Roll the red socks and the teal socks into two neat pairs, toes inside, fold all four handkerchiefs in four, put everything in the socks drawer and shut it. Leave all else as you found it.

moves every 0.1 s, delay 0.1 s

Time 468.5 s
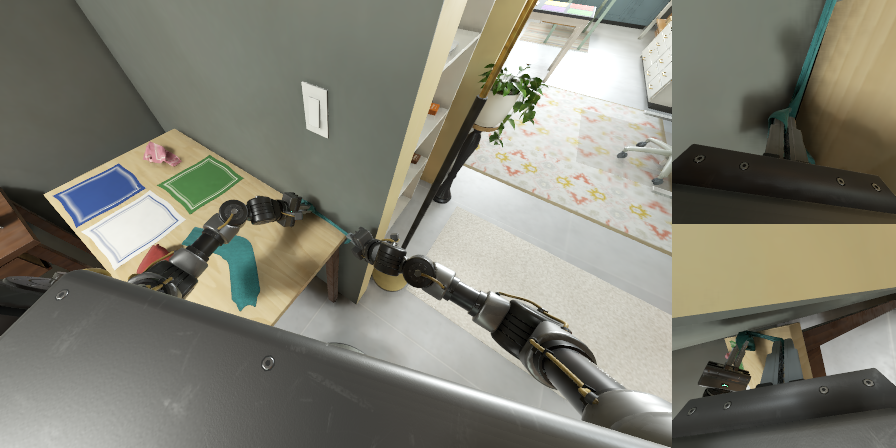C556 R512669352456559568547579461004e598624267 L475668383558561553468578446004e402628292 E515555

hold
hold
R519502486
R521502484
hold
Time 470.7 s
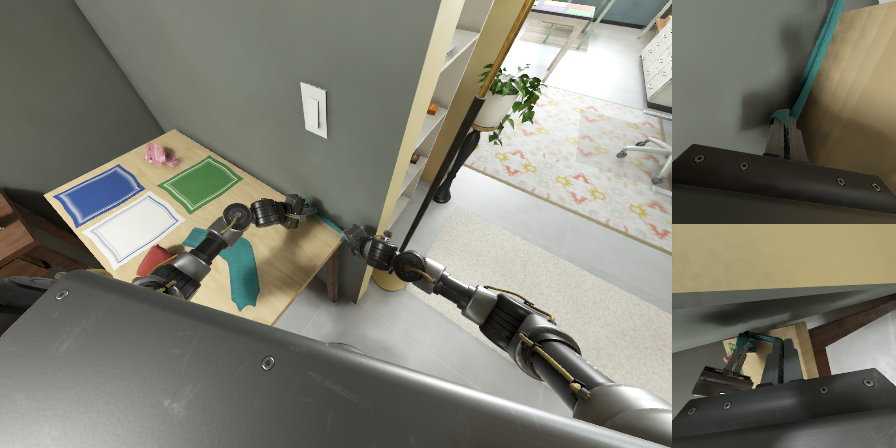C556 R507670356458561567548578460004e591624272 L478668382556562555468578446004e403629291 E515555

L508497492
hold
hold
R501499499 L516497487
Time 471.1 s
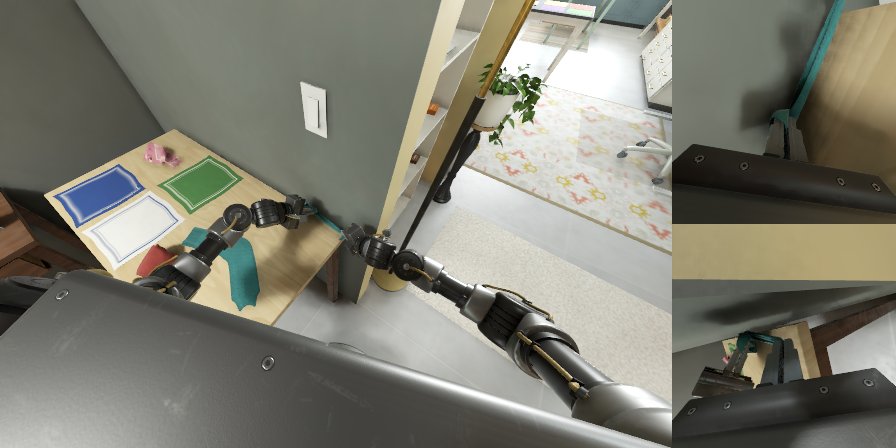C556 R507670357458561567548578459004e591624272 L478668382556562555468577445004e403629291 E515555

R498499501 L522497483
R500499500 L520497484
hold
R504498495 L516495485
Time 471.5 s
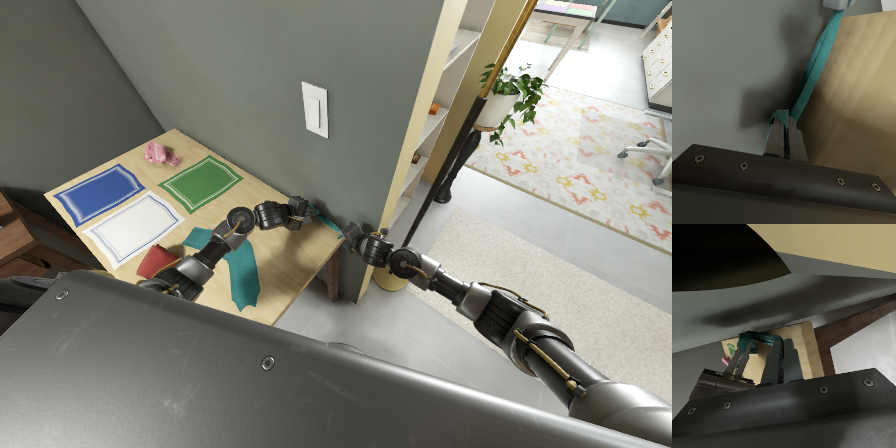C556 R506670358459562567549577459004e590623273 L480668380554562556469577445004e405631289 E515555

hold
R504498495 L516496486
hold
L519496484
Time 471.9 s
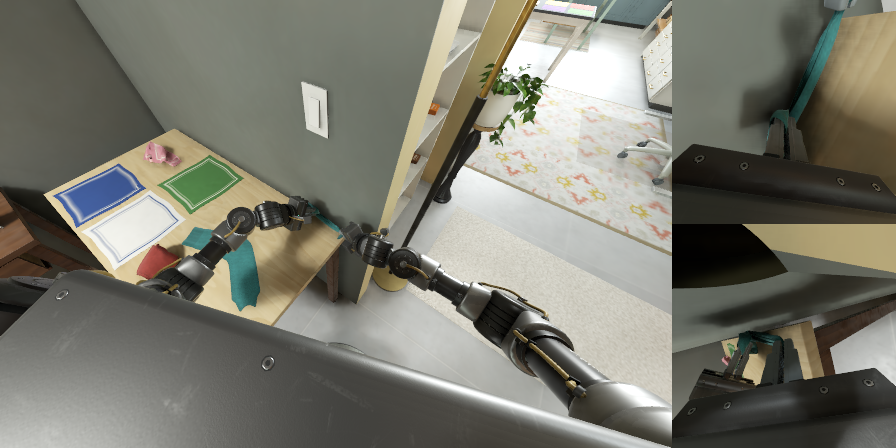C556 R505670358459562567549577459004e589623273 L480668380554562556469577445004e405631289 E515555

L521495481
L521496481
hold
hold
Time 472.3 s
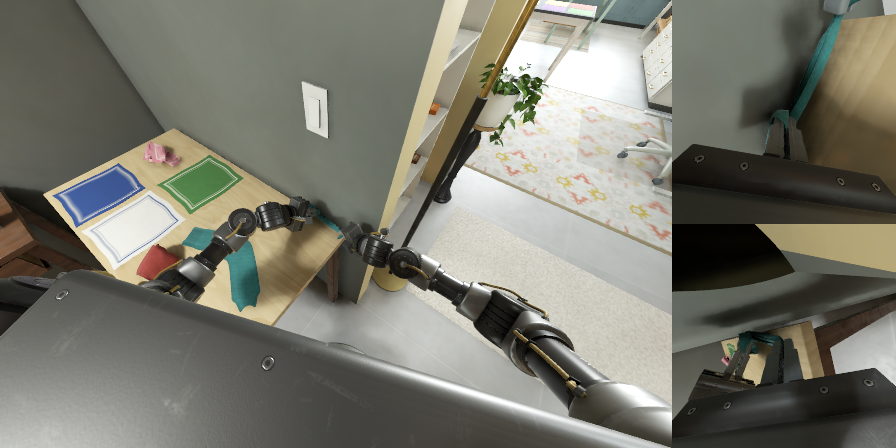C556 R506670357459562567549577459004e590623272 L481668379553562557470577444004e406631288 E515555

hold
L522495480
L524495479
hold
hold
